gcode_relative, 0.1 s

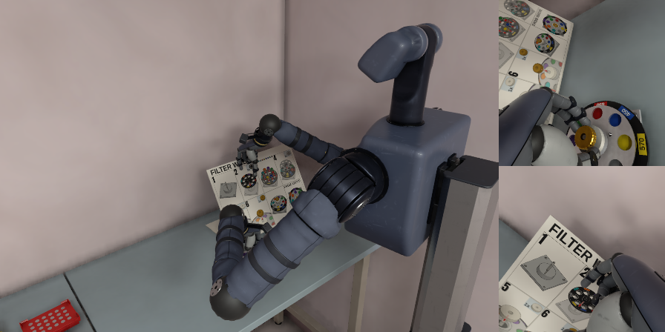R 630 -80 267, -1 0 -100, 100 -8 -1, 40, tips 15 9 124, 15 84 125, 7 43 74, -10 40 66, -22 39 59. L 450 93 84, -1 1 -100, -35 94 1, 28, tips 19 -27 123, 24 -69 125, 5 -70 125, -10 -43 56, -22 -42 51. Camera -285 845 891, 63 -65 -42, -72 -69 -3

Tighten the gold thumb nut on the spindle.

T1 G91 G1 X0.0 Y0.0 Z0.0 A0.0 B0.0 C0.0 S39.7
T2 G91 G1 X-0.2 Y-0.3 Z0.0 A0.0 B-0.1 C11.1 S26.8
T2 M100 (thumb) -1.9 0.4 0.5
T2 M100 (index) 0.1 -1.1 0.1
T2 M100 (ring) 0.0 1.1 4.9
T2 M100 (little) 0.1 0.7 3.9
